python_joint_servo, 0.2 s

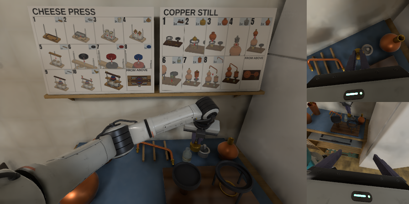R joints -9 59 61 137 -70 103 -5, 316 -322 1131, 51 46 -73, 67 -74 0, 128. L joints 67 20 -57 68 -141 91 59, 669 200 932, 39 16 -91, 38 -92 0, 15. Torso joints 388. Base. Head 37 26. Camera 143 55 1388, 71 54 -44, 60 -80 0
right.servo_j([-0.156, 1.032, 1.066, 2.383, -1.229, 1.793, -0.084])
right.gripper.move(0.128)
left.servo_j([1.176, 0.342, -0.999, 1.190, -2.467, 1.582, 1.025])
left.gripper.move(0.015)
torso.move(0.388)
base.move(0.000, 0.000, 0.000)
head.move(0.649, 0.460)

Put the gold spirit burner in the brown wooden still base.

right.servo_j([-0.156, 1.032, 1.066, 2.384, -1.229, 1.793, -0.083])
left.servo_j([1.199, 0.334, -1.004, 1.296, -2.414, 1.622, 0.949])
left.gripper.move(0.000)
